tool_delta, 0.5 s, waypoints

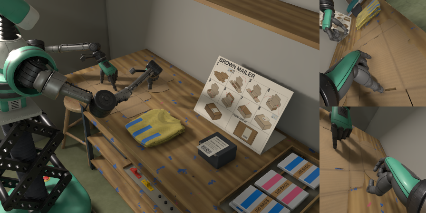R -54 981 1590, -2 98 18, -10 -18 98, 16, tips 17 25 107, 17 69 108, 6 43 74, -10 40 66, -22 38 60. L -283 1046 1690, 0 100 0, -74 0 67, 72, tips 15 12 123, 16 -106 124, 6 -44 74, -10 -40 66, -22 -39 60. Base. Camera 1060, 0 58 82, 100 0 0

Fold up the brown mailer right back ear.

R503491519501500502501t500500500i500500500m500500500r500500499l500500500 L498514509500500500501t500502499i500503501m500500500r500500500l500500500
